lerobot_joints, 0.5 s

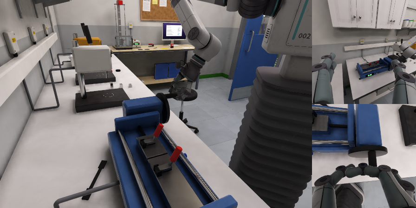R joints 41 110 -75 141 -138 67 5, 230 -492 1030, 23 -44 -87, -70 -70 17, 27, tips 0 -29 139, 12 -21 106, -12 51 147. L joints 12 38 -5 123 -79 52 -135, 441 97 1350, 38 -92 -7, -93 -38 -4, 126, tips 0 75 145, 12 -74 147, -12 -74 147. Torso joints 426. Camera 888 -318 1316, -83 -33 -44, -38 93 3
{"right_j1.pos": 41.2, "right_j2.pos": 110.0, "right_j3.pos": -75.4, "right_j4.pos": 140.8, "right_j5.pos": -138.2, "right_j6.pos": 67.2, "right_j7.pos": 5.4, "right_grip.pos": 21, "right_thumb_x.pos": 0.0, "right_thumb_y.pos": -28.7, "right_thumb_z.pos": 138.8, "right_index_x.pos": 11.5, "right_index_y.pos": -20.9, "right_index_z.pos": 105.9, "right_middle_x.pos": -11.5, "right_middle_y.pos": 50.9, "right_middle_z.pos": 146.6, "left_j1.pos": 12.1, "left_j2.pos": 38.4, "left_j3.pos": -5.3, "left_j4.pos": 122.6, "left_j5.pos": -78.7, "left_j6.pos": 52.5, "left_j7.pos": -134.9, "left_grip.pos": 100, "left_thumb_x.pos": 0.0, "left_thumb_y.pos": 75.2, "left_thumb_z.pos": 145.4, "left_index_x.pos": 11.5, "left_index_y.pos": -74.1, "left_index_z.pos": 146.5, "left_middle_x.pos": -11.5, "left_middle_y.pos": -74.1, "left_middle_z.pos": 146.5, "t1.pos": 426.0}

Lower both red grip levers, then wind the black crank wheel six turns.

{"right_j1.pos": 39.1, "right_j2.pos": 107.1, "right_j3.pos": -77.6, "right_j4.pos": 138.5, "right_j5.pos": -142.5, "right_j6.pos": 66.0, "right_j7.pos": 8.1, "right_grip.pos": 21, "right_thumb_x.pos": 0.0, "right_thumb_y.pos": -28.5, "right_thumb_z.pos": 139.6, "right_index_x.pos": 11.5, "right_index_y.pos": -20.2, "right_index_z.pos": 106.3, "right_middle_x.pos": -11.5, "right_middle_y.pos": 50.7, "right_middle_z.pos": 146.6, "left_j1.pos": 12.2, "left_j2.pos": 38.5, "left_j3.pos": -5.3, "left_j4.pos": 122.6, "left_j5.pos": -78.7, "left_j6.pos": 52.5, "left_j7.pos": -134.8, "left_grip.pos": 100, "left_thumb_x.pos": 0.0, "left_thumb_y.pos": 75.2, "left_thumb_z.pos": 145.4, "left_index_x.pos": 11.5, "left_index_y.pos": -74.1, "left_index_z.pos": 146.5, "left_middle_x.pos": -11.5, "left_middle_y.pos": -74.1, "left_middle_z.pos": 146.5, "t1.pos": 425.4}
